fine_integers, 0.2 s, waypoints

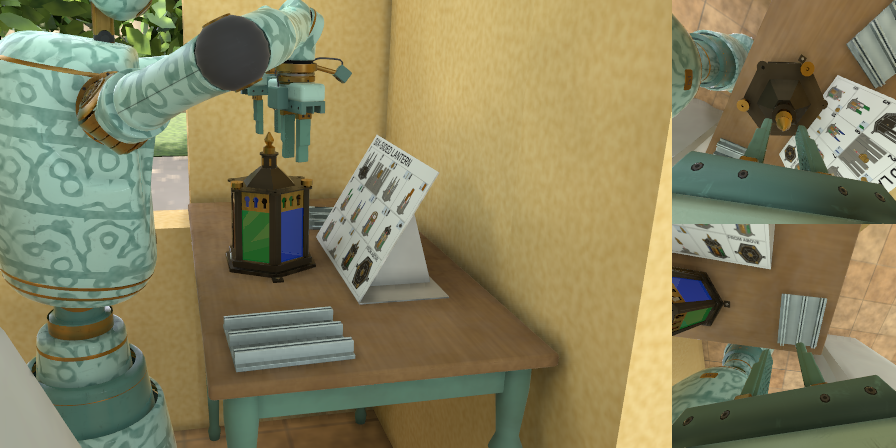R 359 -280 1102, -1 -1 -100, 20 -98 0, 34. L 419 55 1089, 0 -1 -100, 99 14 0, 34. Base. Camera -41 -1388 1336, 38 88 -29, 92 -39 2
35885,-28043,110173,31198,3215,-115,3398,41937,5522,108932,20517,23653,-104,3411,0,0,0

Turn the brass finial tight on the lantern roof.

35867,-28020,110193,31197,3216,-111,3398,41778,7600,111487,17931,25667,-88,3411,2,3,0
